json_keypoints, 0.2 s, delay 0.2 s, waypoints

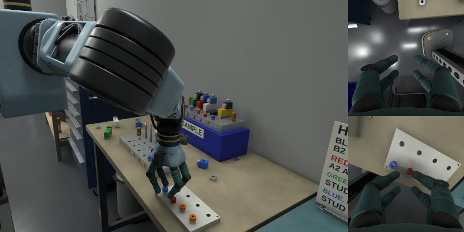R 269 -338 913, 1 1 -100, 26 -96 -1, 23, tips 19 -20 131, 19 20 131, -19 19 130, -19 -19 131. L 245 449 1030, 0 0 -100, -25 -97 0, 32, tips 19 24 131, 19 -24 131, -19 -24 131, -19 24 131. Base. Camera -93 -752 1288, 64 71 -30, 74 -67 2
{"right": {"points": [268.2, -339.4, 1033.0, 263.2, -317.5, 913.2, 274.6, -359.2, 912.9], "thumb": [18.9, -19.8, 131.0], "index": [18.6, 19.6, 130.8], "middle": [-18.6, 19.1, 130.5], "ring": [-18.6, -19.4, 130.9]}, "left": {"points": [245.3, 449.3, 1150.5, 238.8, 424.3, 1030.5, 251.9, 474.5, 1030.5], "thumb": [18.5, 24.3, 131.2], "index": [18.6, -23.7, 131.1], "middle": [-18.6, -23.8, 131.2], "ring": [-18.6, 23.8, 131.2]}, "base": [0.0, 0.0, 0.000]}

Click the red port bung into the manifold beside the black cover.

{"right": {"points": [263.9, -350.2, 1031.0, 259.4, -329.0, 911.1, 268.4, -370.9, 911.0], "thumb": [18.9, -19.8, 131.1], "index": [18.6, 19.0, 130.8], "middle": [-18.6, 20.0, 131.4], "ring": [-18.6, -19.2, 130.4]}, "left": {"points": [245.8, 449.3, 1150.3, 239.2, 424.3, 1030.3, 252.3, 474.6, 1030.4], "thumb": [18.5, 23.4, 130.3], "index": [18.6, -23.5, 131.3], "middle": [-18.6, -24.1, 131.2], "ring": [-18.6, 24.1, 131.3]}, "base": [0.0, -0.2, 0.000]}
